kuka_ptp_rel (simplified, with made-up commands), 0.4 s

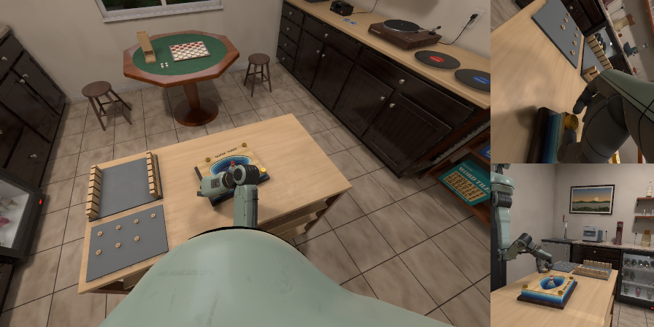R joints 10 1 120 43 -103 -89, 499 67 63, 36 3 -93, 2 100 4, 17, tips 22 31 129, 23 82 131, 8 52 89, -13 49 79. Torso joints 625. Base. Camera 103 -11 796, 59 -9 -80, -15 -99 0

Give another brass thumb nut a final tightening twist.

PTP_REL {A1 -0.19, A2 -0.22, A3 0.12, A4 -0.29, A5 0.54, A6 0.45}
GRIP(7.2)
SET_thumb({thumb_x -0.1, thumb_y 2.5, thumb_z -0.1})
SET_index({index_x 1.1, index_y -7.9, index_z 0.2})
